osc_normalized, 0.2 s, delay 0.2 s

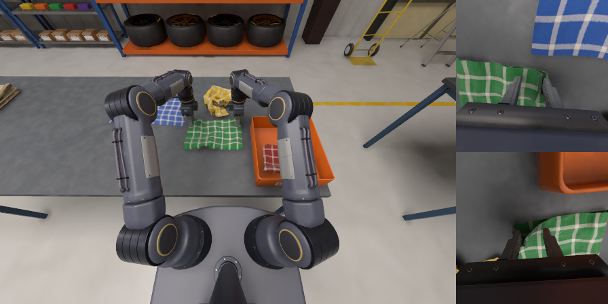R 608 -50 851, -13 0 -99, -99 0 13, 38. L 609 192 852, -13 0 -99, 99 -1 -13, 38. Base. Head 0 58. Camera 44 0 1452, 53 0 -85, 0 -100 0

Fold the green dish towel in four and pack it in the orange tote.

[0.024, -0.005, 0.036, -0.001, -0.049, 0.000, 0.19, 0.026, 0.001, 0.033, -0.001, -0.045, 0.000, 0.19, 0.000, 0.000, 0.000, 0.000, 0.000]
